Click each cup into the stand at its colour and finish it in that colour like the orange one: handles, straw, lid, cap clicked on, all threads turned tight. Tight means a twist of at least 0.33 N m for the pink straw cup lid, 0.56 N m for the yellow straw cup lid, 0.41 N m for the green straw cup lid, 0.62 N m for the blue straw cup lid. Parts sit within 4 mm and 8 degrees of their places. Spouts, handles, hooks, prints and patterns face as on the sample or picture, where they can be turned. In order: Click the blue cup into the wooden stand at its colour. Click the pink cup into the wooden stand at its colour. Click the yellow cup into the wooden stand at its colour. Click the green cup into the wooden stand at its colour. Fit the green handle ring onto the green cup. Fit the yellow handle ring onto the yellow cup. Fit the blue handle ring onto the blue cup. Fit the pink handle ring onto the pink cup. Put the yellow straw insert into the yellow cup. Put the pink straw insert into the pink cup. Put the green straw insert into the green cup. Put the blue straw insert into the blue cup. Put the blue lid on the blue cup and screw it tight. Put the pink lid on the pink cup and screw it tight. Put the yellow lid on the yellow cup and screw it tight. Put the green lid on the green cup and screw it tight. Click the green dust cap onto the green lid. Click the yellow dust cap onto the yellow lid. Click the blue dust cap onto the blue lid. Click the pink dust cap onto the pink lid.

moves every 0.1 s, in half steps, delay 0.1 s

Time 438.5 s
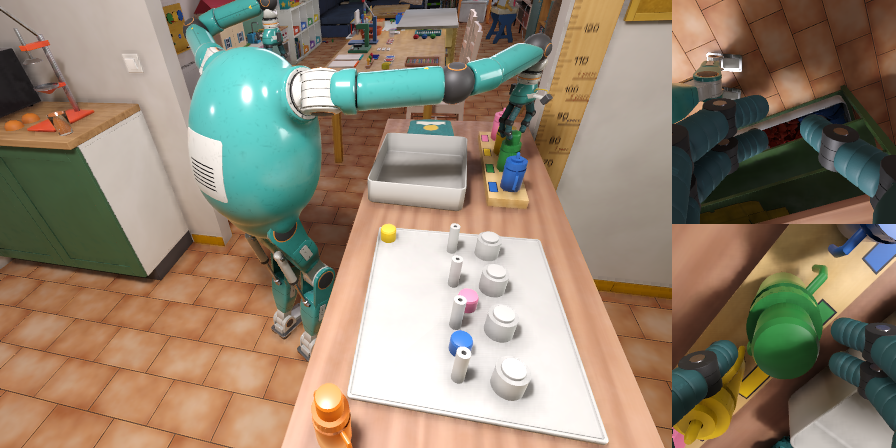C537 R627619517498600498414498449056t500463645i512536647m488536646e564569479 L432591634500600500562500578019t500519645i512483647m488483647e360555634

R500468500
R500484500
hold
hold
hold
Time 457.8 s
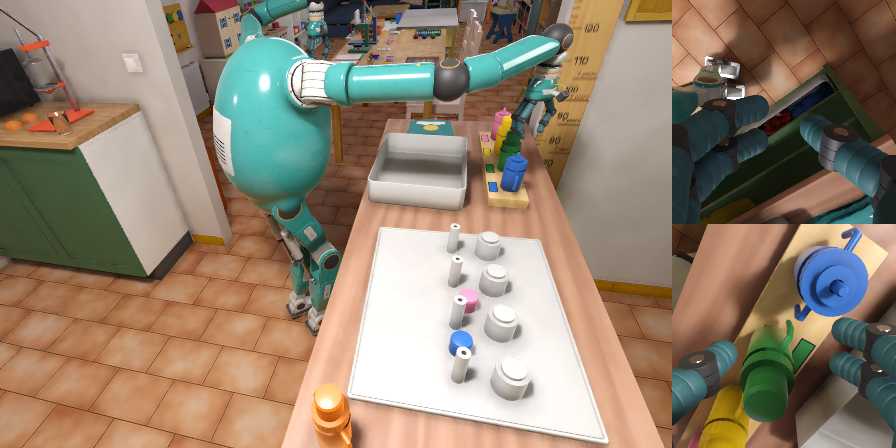C537 R627612491498600498405498468057t500463645i512536647m488536646e560567474 L476592657500600499582500557019t500519645i512483647m488483647e405555679

B475471425
B475472427
B476473430
B478475436
B481478444
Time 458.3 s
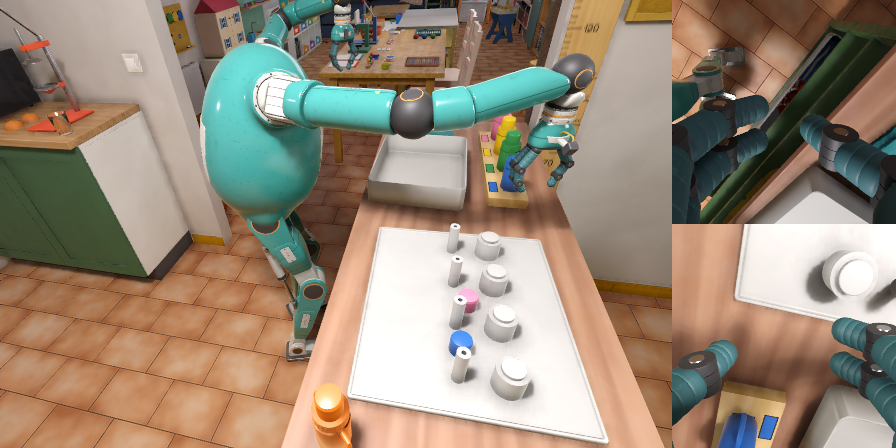C537 R596612418498600499400498497057t500463645i512536647m488536646e524567418 L502591621500600500596500530019t500519645i512483647m488483647e443555661

B485482455
B489487466
B493492479
B498496491
hold
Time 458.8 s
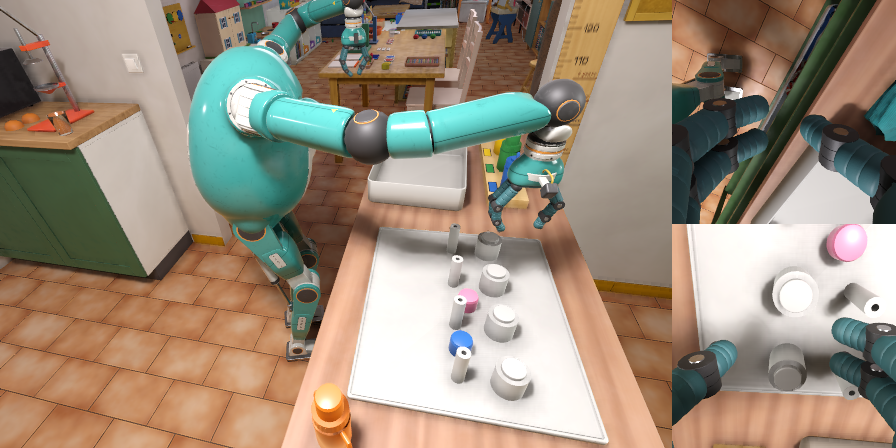C537 R579612393498600500400498509057t500463645i512536647m488536646e508567401 L508591605500600500598500519019t500519645i512483647m488483647e455555653

hold
hold
hold
hold
hold
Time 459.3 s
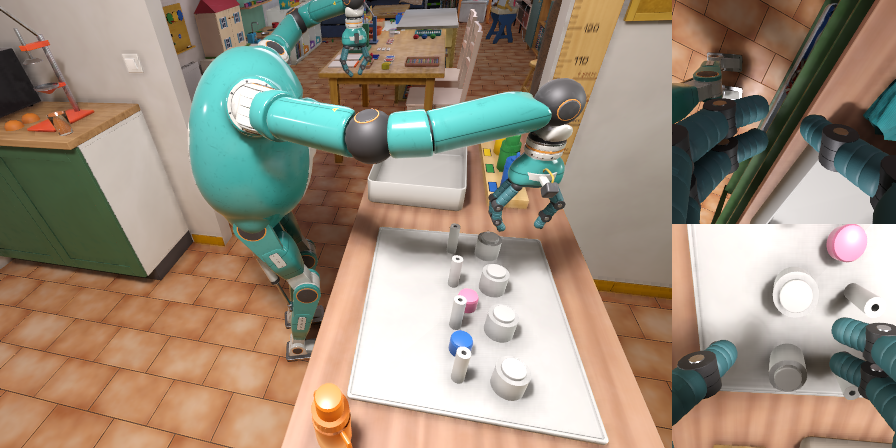C537 R580612394498600499400498508057t500463645i512536647m488536646e508567402 L508591606500600500598500519019t500519645i512483647m488483647e455555653

hold
hold
hold
R490502490
R480506475
R461510453
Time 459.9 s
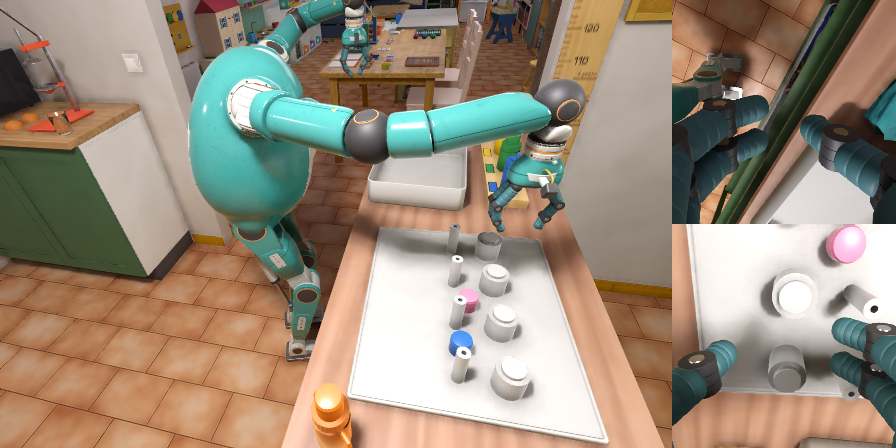C537 R578612392497600499400497509057t500463645i512536647m488536646e506567399 L508592606500600500598500519019t500519645i512483647m488483647e455555653

R444514435
R434518420501500497500
R428520414
R426524413
R428530416499500498500
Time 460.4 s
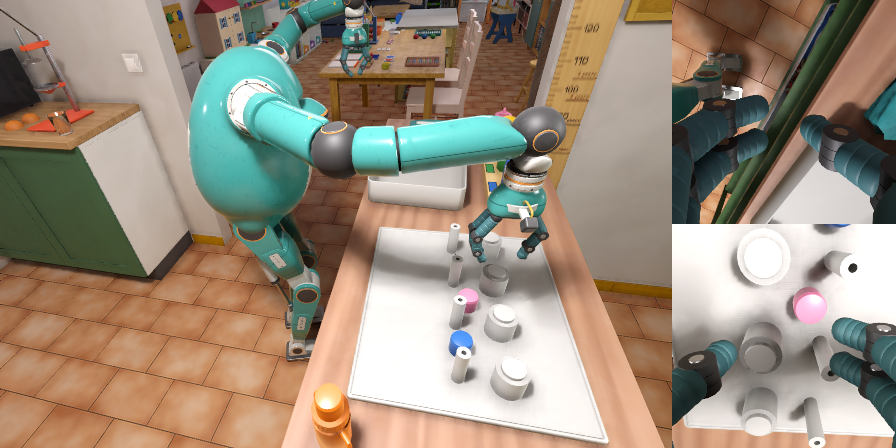C537 R564617374498600500400498509057t500463645i512536647m488536646e492566388 L508592606500600500598500519019t500519645i512483647m488483647e455555653

R434544424
R444560435
R466576457502500499500
R484582479
R496574493
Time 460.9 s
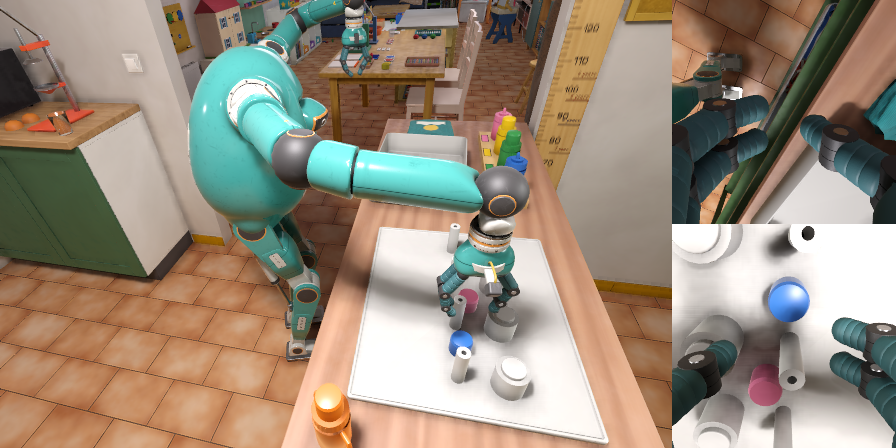C537 R548633356500600500400500509057t500463645i512536647m488536646e478568381 L508592606500600500598500519019t500519645i512483647m488483647e455555653

R499558498
R500540500
R500526500
R500512500
hold
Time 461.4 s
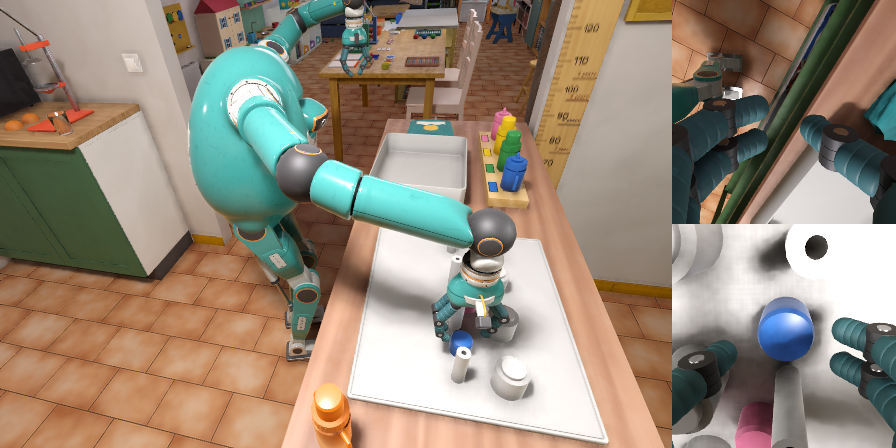C537 R547645355500600500400500509057t500463645i512536647m488536646e479572382 L508592606500600500598500519019t500519645i512483647m488483647e455555653

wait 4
R500498500
hold
hold
hold
R501512502499500498500
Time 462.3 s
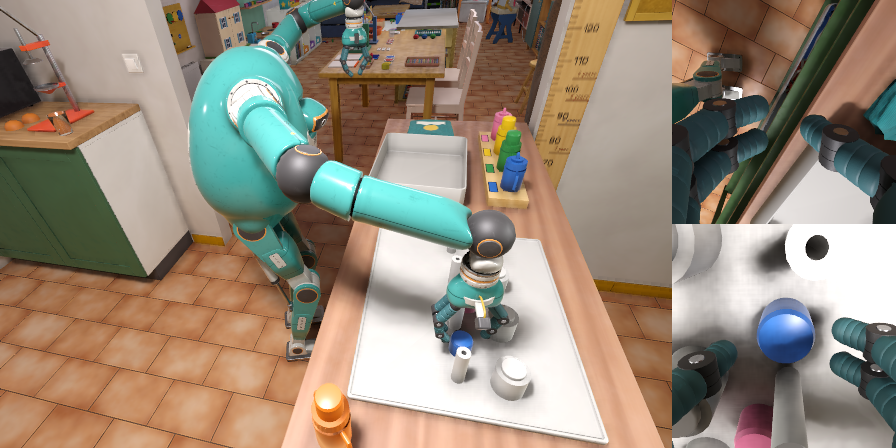C537 R547645355500600500400500509057t500463645i512536647m488536646e479572382 L508592606500600500598500519019t500519645i512483647m488483647e455555653

R502526504
R502534504
R501532502
R500524500
R499514498
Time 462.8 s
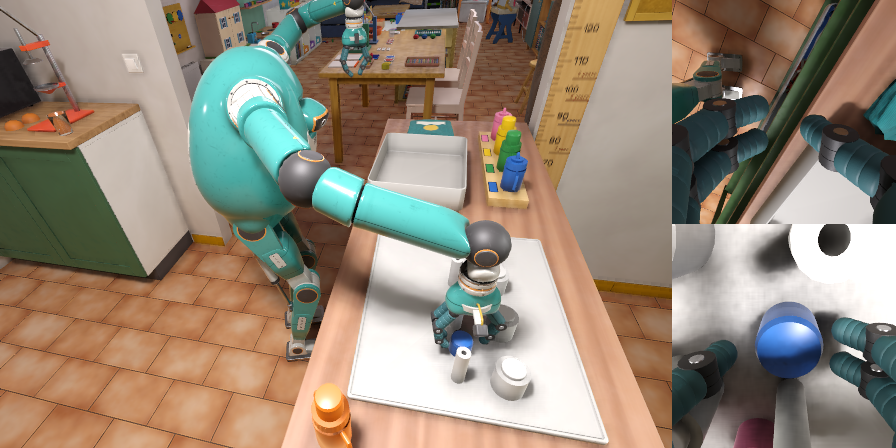C537 R548651356500600500400500509057t500463645i512536647m488536646e480575382 L508592606500600500598500519019t500519645i512483647m488483647e455555653

R499506498
hold
hold
R500502500t500504500i500496500m500496500
Rt500512500i500488500m500488500
R500502500t500512500i500488500
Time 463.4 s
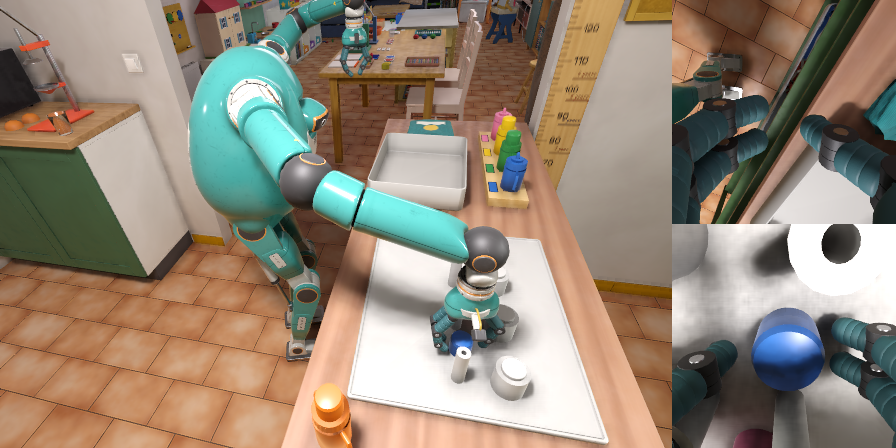C537 R548653355501600500400501509056t500463645i512536647m488536646e480576382 L508592606500600500598500519019t500519645i512483647m488483647e455555653

Rt500512500i500488500m500488500
Rt500504499i500496499m500497499
Rt500518494i500487496m500487496
R500498500t500531485i500477491m500477491
R500488500t500537481i500472489m500472489
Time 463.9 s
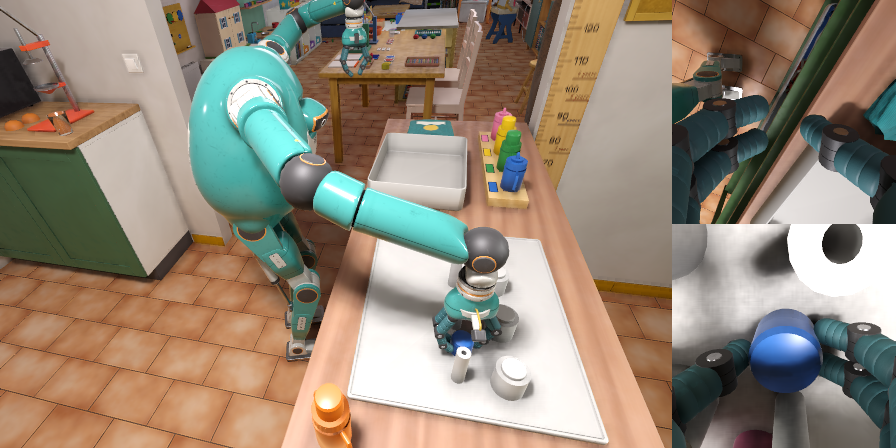C537 R547654355500600500400501509034t500474645i512525646m488525646e480576382 L508592606500600500598500519019t500519645i512483647m488483647e455555653

R500472500t500535482i500472489m500472489
R500448500t500535482i500470488m500470488
R501428502
R500416500
R498416501
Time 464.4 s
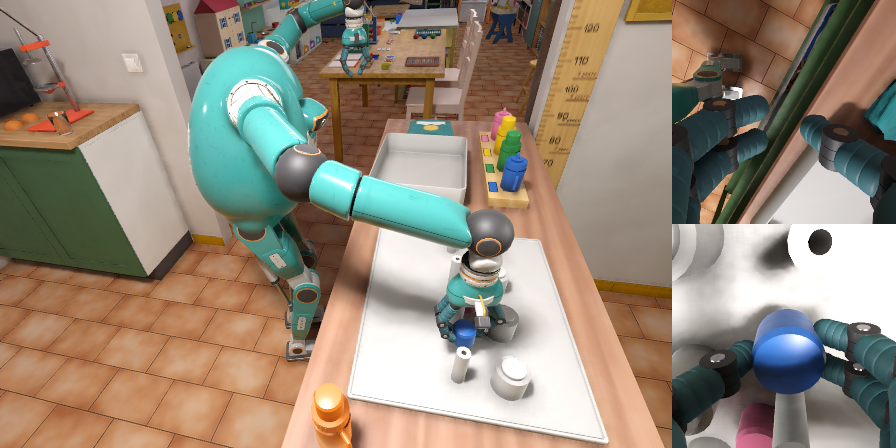C537 R548643355501600500400501509031t500476644i512525646m488525646e478571381 L508591606500600500598500519019t500519645i512483647m488483647e455555653

R498436501
R500460500
R502482499
hold
hold
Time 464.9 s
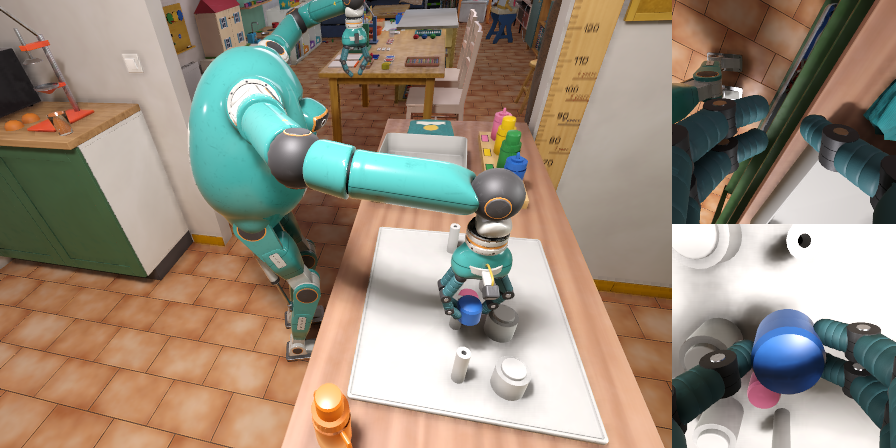C537 R548628355501600500400501509031t500476644i512525646m488525646e477565381 L508592606500600500598500519019t500519645i512483647m488483647e455555653

R498500501
hold
hold
B500500501
B501503509
B504507524
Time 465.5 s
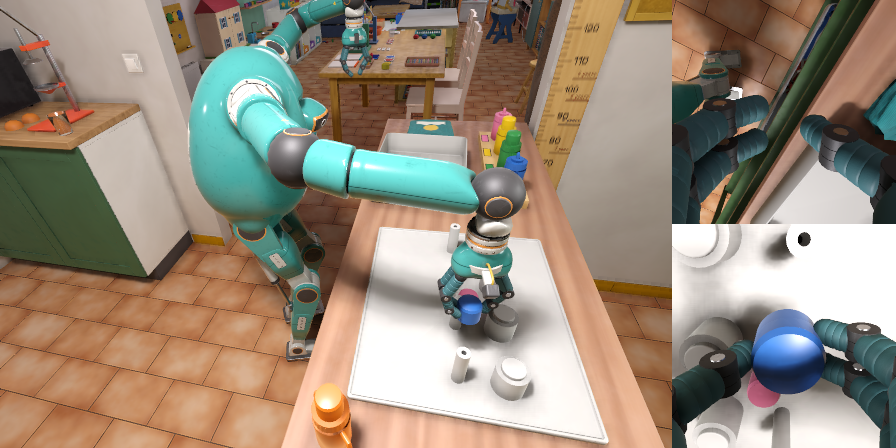C537 R548628356501600500400501509031t500476644i512525646m488525646e477564381 L508592606500600500598500519019t500519645i512483647m488483647e455555653

B506512541
B508516555
B509518563
B509519566
B508518564
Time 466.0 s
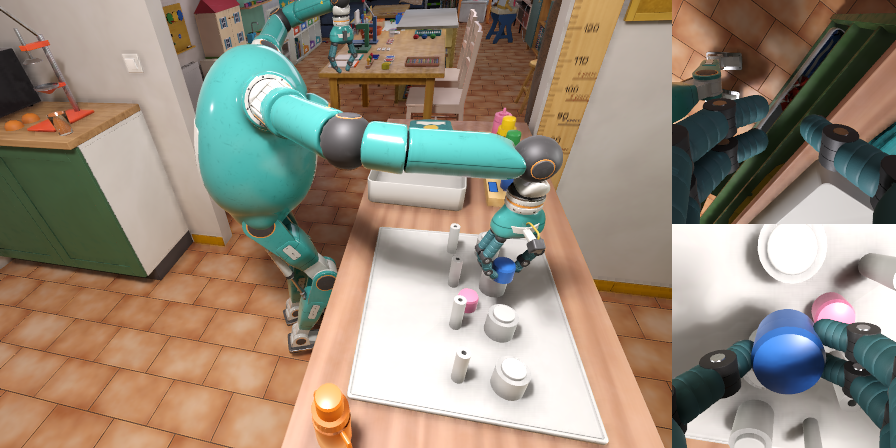C537 R575628384500600500400500492031t500476644i512525646m488525646e501564397 L495592624500600500594500535019t500519645i512483647m488483647e434555661

B508516556
R500500498 B506512544
B504508529
hold
hold
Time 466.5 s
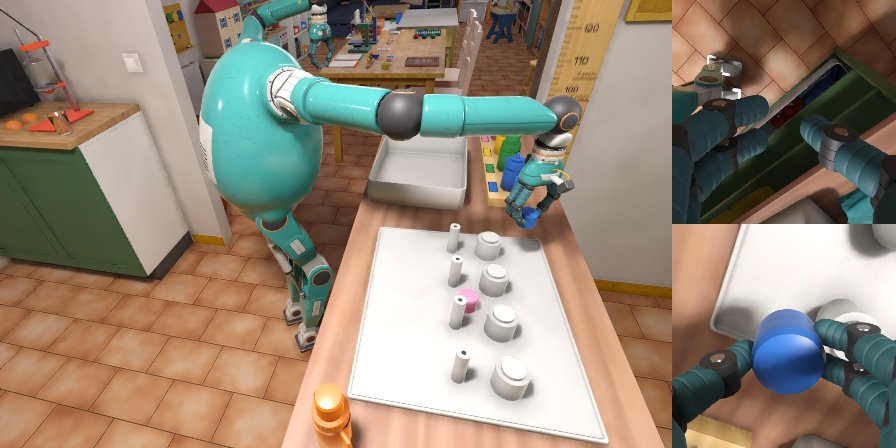C537 R600628421500600500404500473031t500476644i512525646m488525646e525565420 L476592642500600499586500552019t500519645i512483647m488483647e409555667

hold
hold
hold
hold
hold
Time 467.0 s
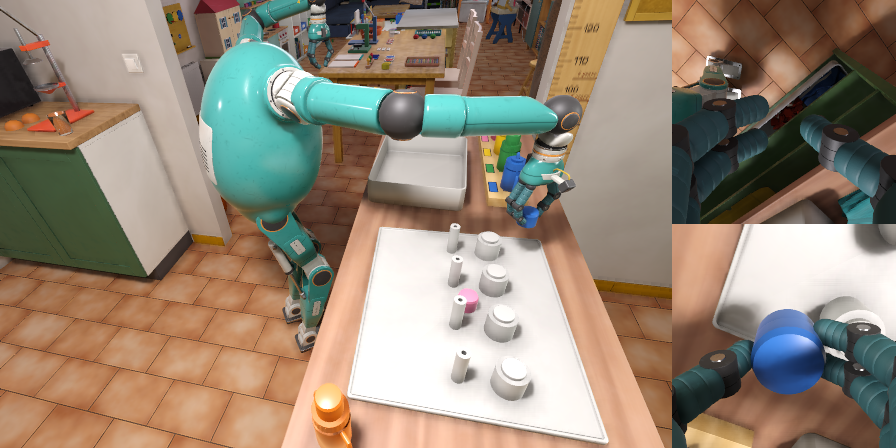C537 R600628421501600500404500473031t500476644i512525646m488525646e525565420 L476592641500600500586500552019t500519645i512483647m488483647e409555667

hold
R504496516
R511490535
R519482564500498500500
R524474587500496500500
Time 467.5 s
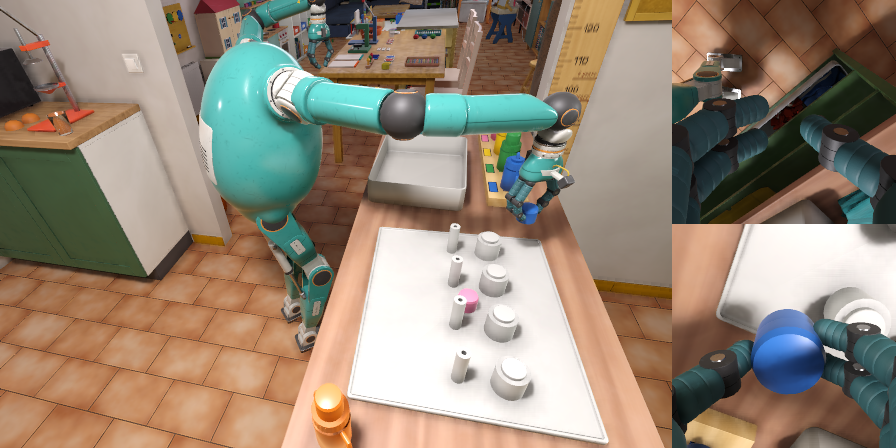C537 R601627426501600500404501473031t500476644i512525646m488525646e527565422 L476592641500600500586500552019t500519645i512483647m488483647e409555667

R531470605500496500500
R534468610500496500500
R534466614500496500500
R532466615500496500500
R532468615500496500500t500534483
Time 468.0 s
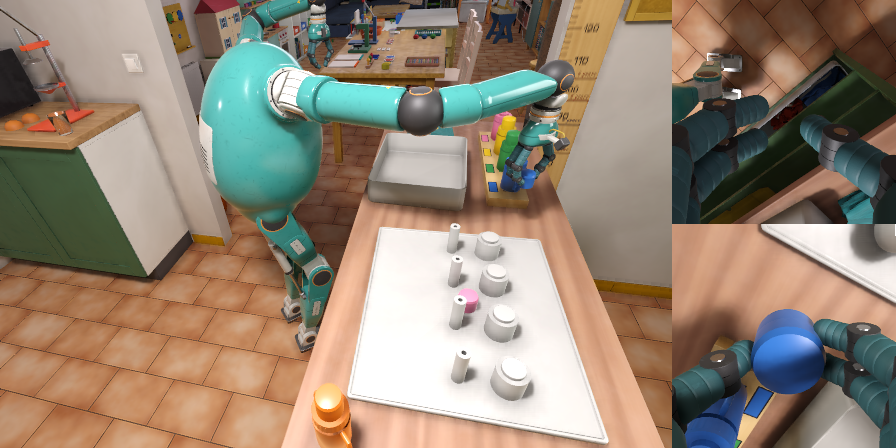C537 R609619452501600500405501470031t500476644i512525646m488525646e537568433 L476592642500600500586500552019t500519645i512483647m488483647e409555667

R532472615500494500500
R531480609
R527490595500498498500
R520512570502498498500
R512532543
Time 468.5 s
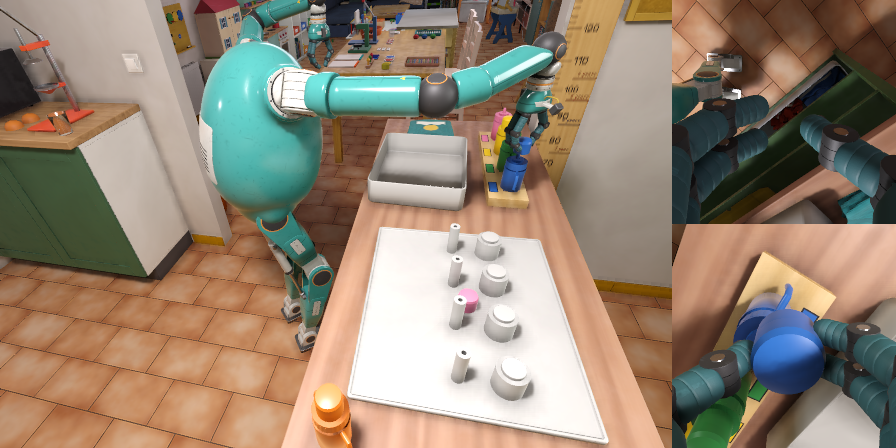C537 R617613482501600500406501466031t500476644i512525646m488525646e548568455 L476592642500600500586500552019t500519645i512483647m488483647e409555667

R507536519500498500500
R503526506
R500514500
hold
R500500500
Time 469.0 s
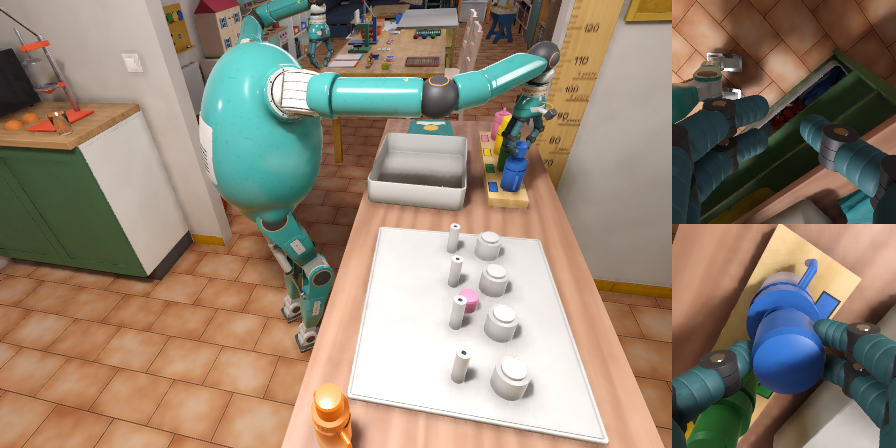C537 R619620488501600500406501465031t500476644i512525646m488525646e550571459 L476592642500600500586500552019t500519645i512483647m488483647e409555667

hold
hold
R504504501498500502500
R508506501499500506500
R506508501
R502510502498500502500
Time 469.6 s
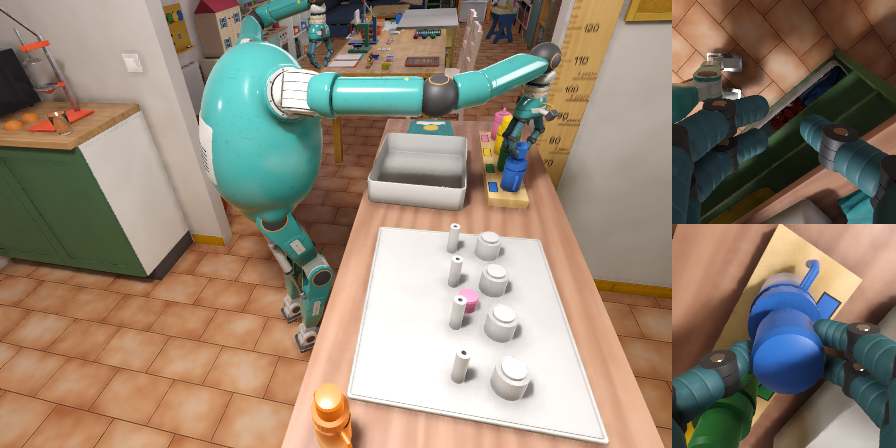C537 R620620488499600500406499465031t500476644i512525646m488525646e551571463 L476592641500600500586500552019t500519645i512483647m488483647e409555667

R500512500
R500510500
R500510500
R500510500
R500510500
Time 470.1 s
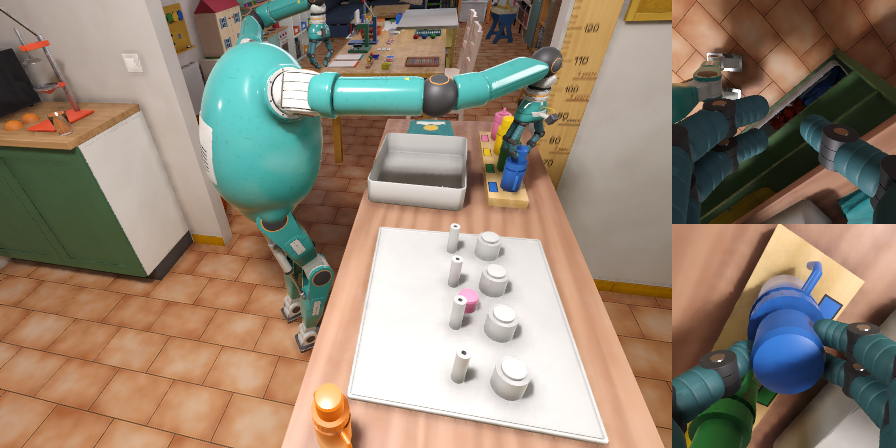C537 R620623488498600499406498465031t500476644i512525646m488525646e551572464 L476592642500600500586500552019t500519645i512483647m488483647e409555667

R500510500
R500508500
hold
hold
R500514500
R500520500
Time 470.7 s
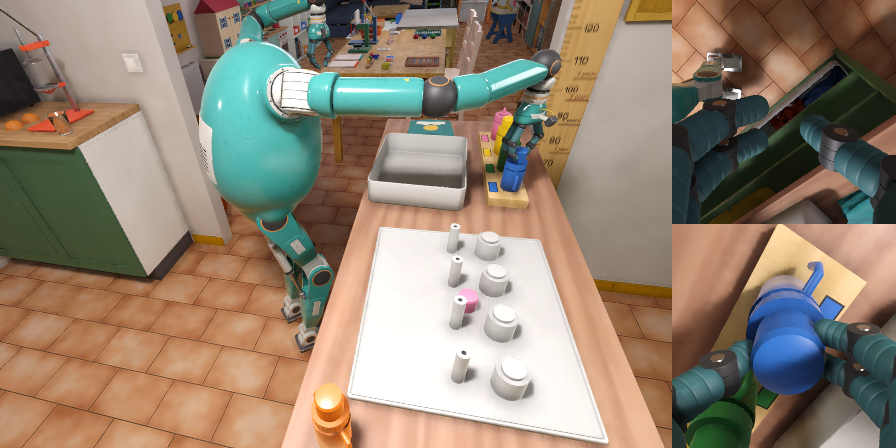C537 R620624488498600499406498465031t500476644i512525646m488525646e551573464 L476592642500600500586500552019t500519645i512483647m488483647e409555667

R500526500
R500532500
R500534500t500535482
R500534500
hold
hold
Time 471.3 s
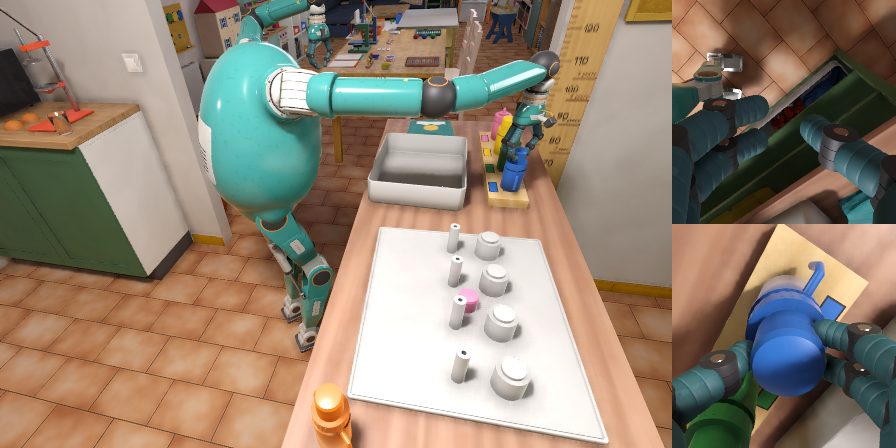C537 R620625488499600499406499465031t500477644i512525646m488525645e551573464 L475592642500600499586500552019t500519645i512483647m488483647e409555667

R502522500
R500512500
R500504500
R500498500
R500498500
hold
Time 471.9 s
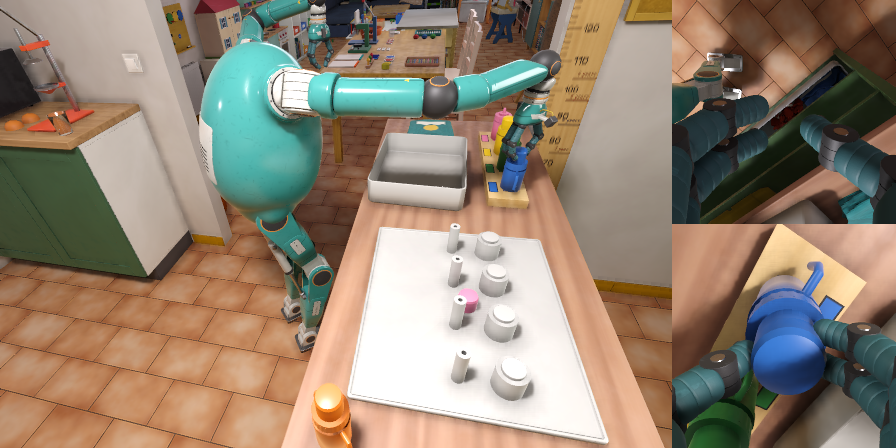C537 R620624488498600499406498465031t500477644i512525646m488525646e551573464 L476592642500600500586500552019t500519645i512483647m488483647e409555667

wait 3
Rt500527488i500477492m500477492
R500502500t500510497i500492498m500492498
Rt500499500i500501500m500501500
Rt500498500i500502500m500502500
Rt500497500i500503500m500503500
Rt500497500i500503500m500504500
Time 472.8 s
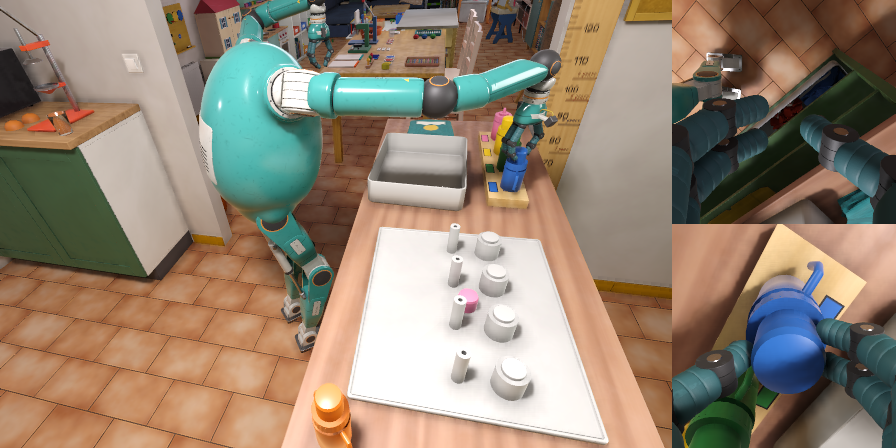C537 R620624488498600499406498465037t500474644i512528646m488528646e551573464 L476591642500600500586500552019t500519645i512483647m488483647e409555667

Rt500492501i500507500m500507500
hold
Ri500504500m500504500
R498504500m500501500
hold
Rt500499500
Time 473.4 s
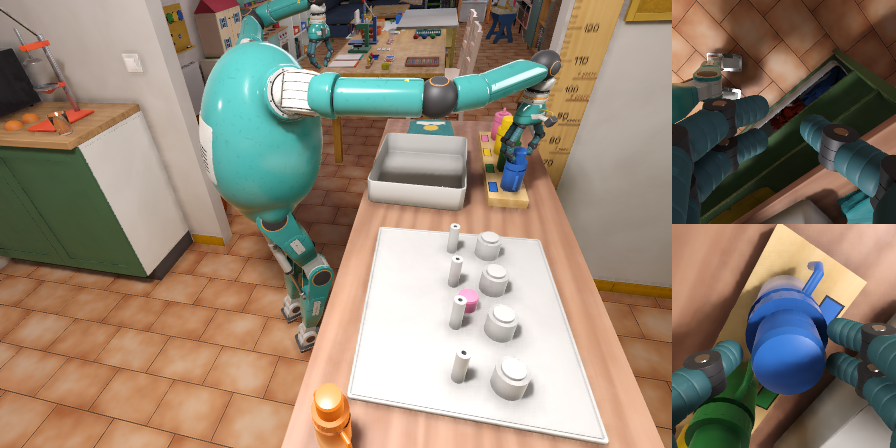C537 R620625488498600499406498465051t500466645i512534646m488534646e551573464 L476591642500600500586500552019t500519645i512483647m488483647e409555667

hold
hold
R500484498t500497500i500503500m500503500
R499460496
R492430487500502500500
R482410472
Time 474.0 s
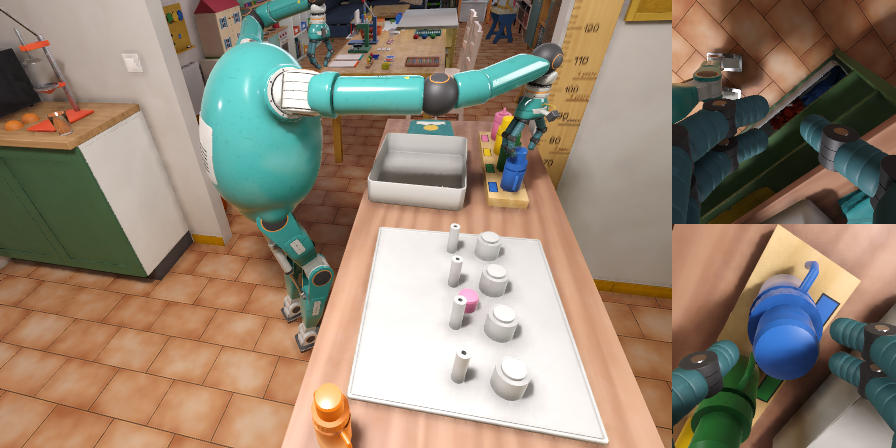C537 R620619487498600499406498465055t500463645i512536646m488536646e551571463 L476591642500600500586500552019t500519645i512483647m488483647e409555667

R473400453500504500500
R463404438500506500500
R455414425500506500500e465456426
R450428414500506500500e456452419
R444444405500508500500e446458415
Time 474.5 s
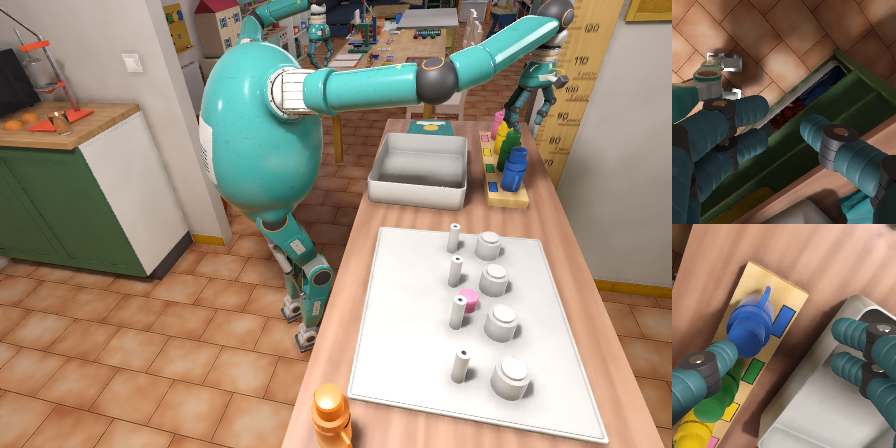C537 R610594472499600499405499470057t500463645i512536646m488537646e546559450 L476592642500600499586500552019t500519645i512483647m488483647e409555667

R441460397502508500500
R439478393500508502500
R437486394500508502500
R437494394500508500500
R438498391500508500500
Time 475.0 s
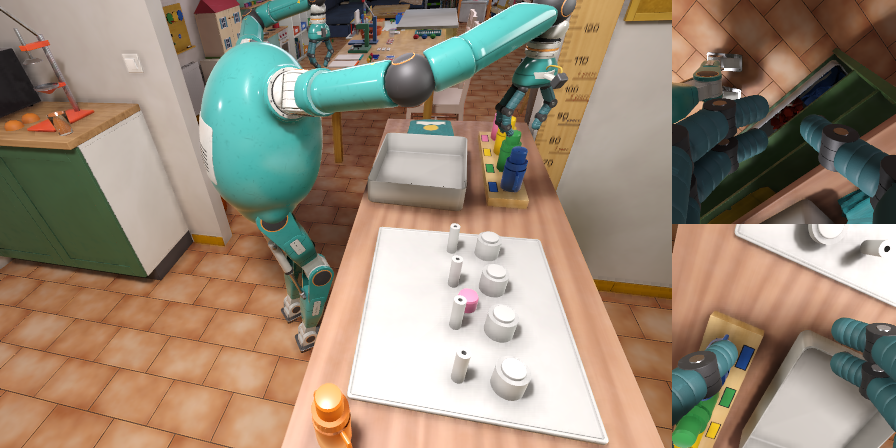C537 R594585443499600499403499477057t500463645i512536646m488537646e528551427 L476592641500600500586500552019t500519645i512483647m488483647e409555667

R436500392500508500500
R437500394500508500500
R437500394500508500500
R439504393500508500500
R439512393500508500500
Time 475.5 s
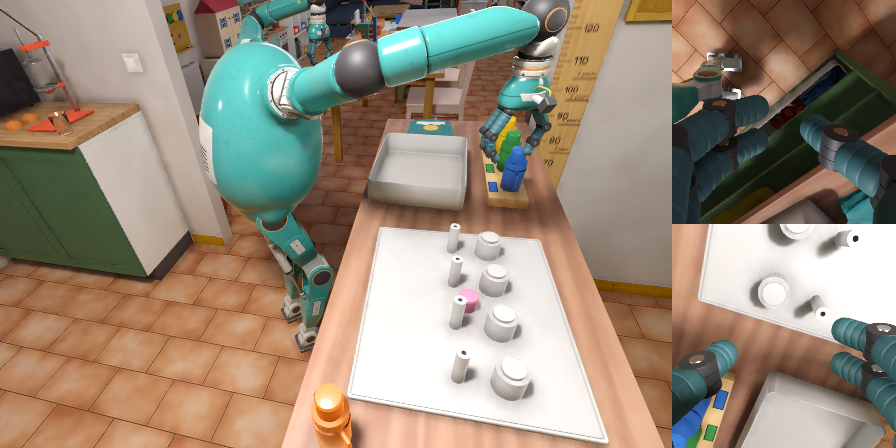C537 R576585414500600500401500485057t500463645i512536646m488537646e505541414 L476592642500600500586500552019t500519645i512483647m488483647e409555667

R441524395500508500500
R449550410500508500500
R460578427500508500500
R473600449500508500500
R481614466498508500500e499514492
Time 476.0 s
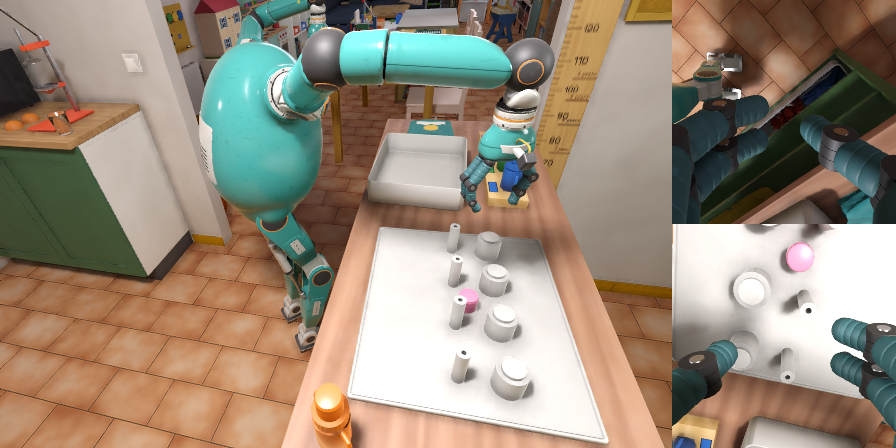C537 R563599390500600501400500493057t500463645i512536646m488537646e492536412 L476592642500600500586500552019t500519645i512483647m488483647e409555667

R484622472498506500500e509520491
R486620474500506498500
R487614480500506500500
R492604487500504500500
R497586492
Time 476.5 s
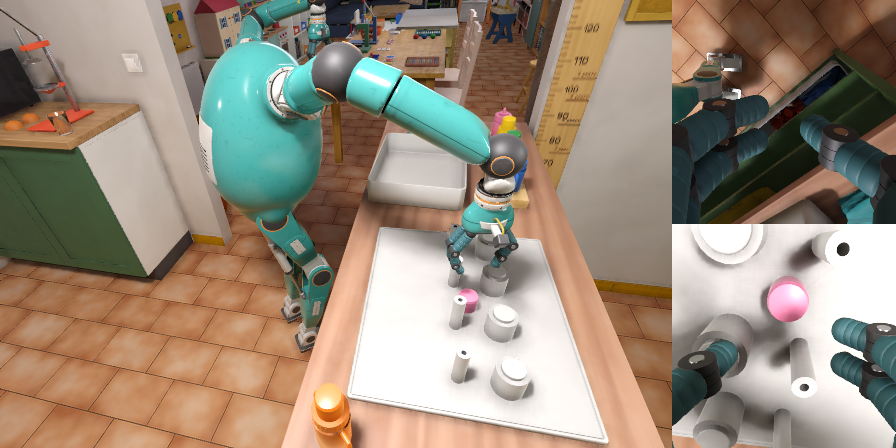C537 R558634382500600501400500499057t500463645i512536646m488537646e497542410 L476592641500600500586500552019t500519645i512483647m488483647e409555667

R497568496
R500546500
R500530500
R500514500
R500504500
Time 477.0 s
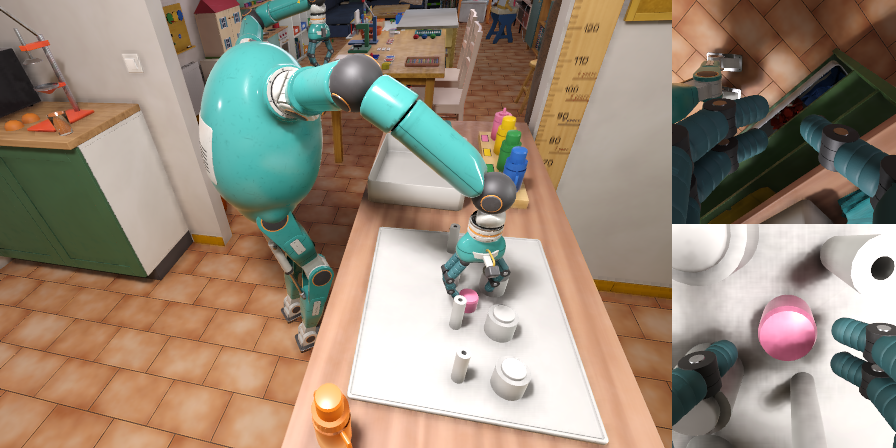C537 R558646382500600500400500499057t500463645i512536646m488537646e502546411 L476592642500600500586500552019t500519645i512483647m488483647e409555667

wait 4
R500498500
hold
hold
hold
R500512500
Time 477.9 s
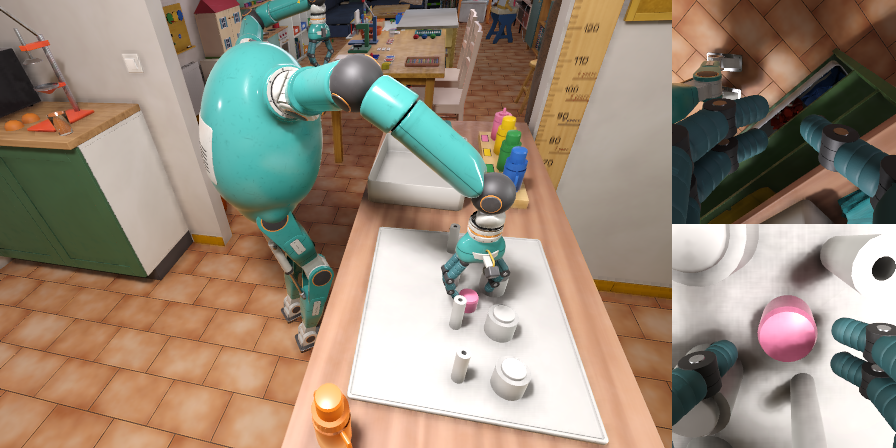C537 R558646382500600500400500499057t500463645i512536646m488537646e503546411 L476592642500600500586500552019t500519645i512483647m488483647e409555667

R500524500
R500530500
R500528500498500500500
R500522500
R500514500
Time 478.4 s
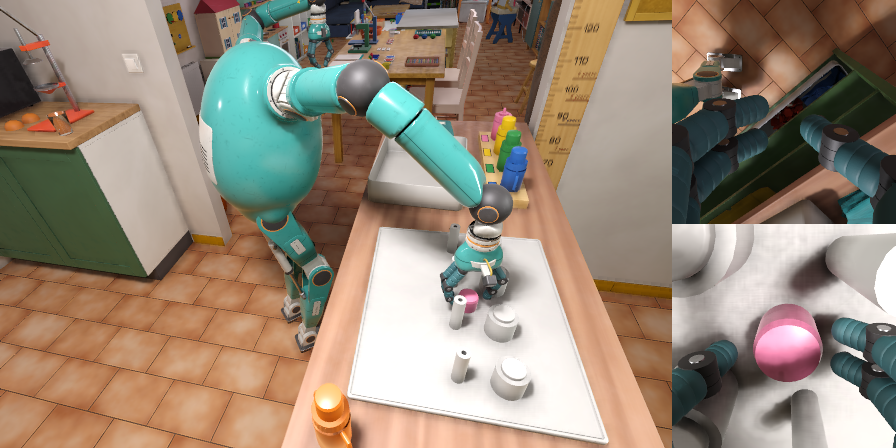C537 R558652382500600500400500499057t500463645i512536646m488537646e505548411 L476592641500600500586500552019t500519645i512483647m488483647e409555667

R500506498
hold
R500500500
hold
Rt500504500i500496500m500496500
R500502500t500512500i500488500m500488500
R500504502
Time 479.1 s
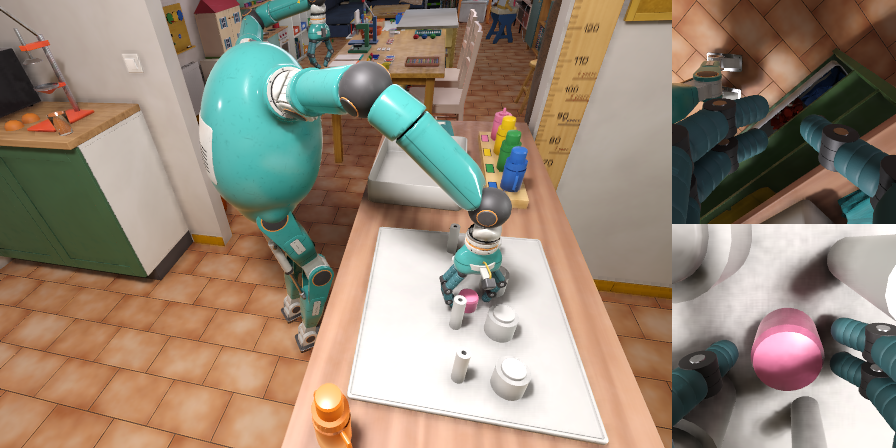C537 R558653382500600500400500499054t500464645i512535646m488535646e506549412 L476592642500600500586500552019t500519645i512483647m488483647e409555667

Rt500512500i500488500m500488500
Rt500504499i500497499m500497499
Rt500516495i500488497m500489497
Rt500529487i500478492m500479492
R500498500t500536481i500471488m500472489
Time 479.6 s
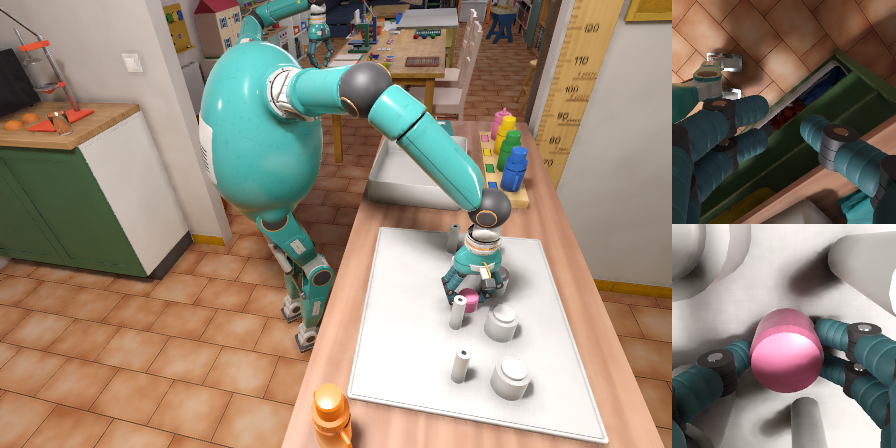C537 R558654382500600500400500499033t500475645i512525646m488525646e507549412 L476592642500600500586500552019t500519645i512483647m488483647e409555667

R500484500
R500466500t500535482i500469488m500470489
R500436500m500470488
R500410500
R498392498e449468493
